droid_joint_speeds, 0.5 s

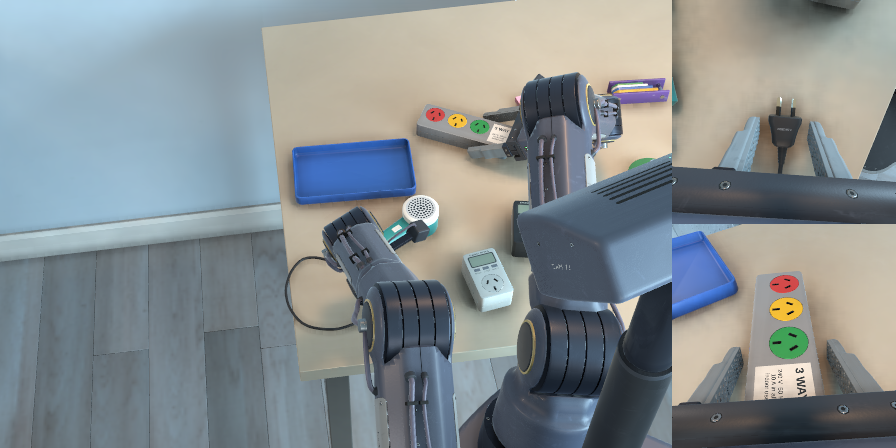R joints 59 55 -34 67 93 77 47, 376 -699 18, 86 9 -50, 10 -99 0, 80. L joints -61 80 -21 61 32 56 86, 354 -302 18, -19 -24 -95, -77 64 0, 46. Torso joints 538. Camera -32 503 1373, 32 -53 -79, -88 -48 -4

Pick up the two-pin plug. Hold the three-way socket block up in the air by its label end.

[-0.03, 0.02, -0.06, 0.00, 0.04, 0.03, 0.01, 0.56, 0.00, 0.00, 0.00, -0.01, 0.00, 0.01, 0.00, 1.00, 0.000]
